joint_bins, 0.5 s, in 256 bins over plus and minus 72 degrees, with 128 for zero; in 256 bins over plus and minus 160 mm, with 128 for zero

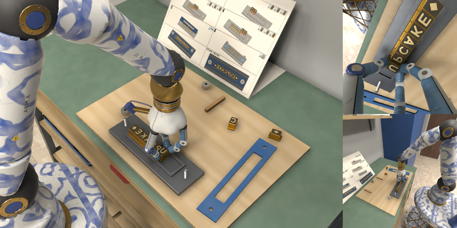R joints 2 17 5 124 -2 41 -5, 415 12 55, -3 0 -100, 99 16 -3, 18, tips 0 -33 146, 6 5 146, -8 5 146. Torso joints 522. Base. Camera 103 -476 778, 39 58 -72, 82 -58 -2

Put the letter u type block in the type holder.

128 129 128 128 128 126 128 4 128 128 128 128 128 128 128 128 128 128 128 128 128
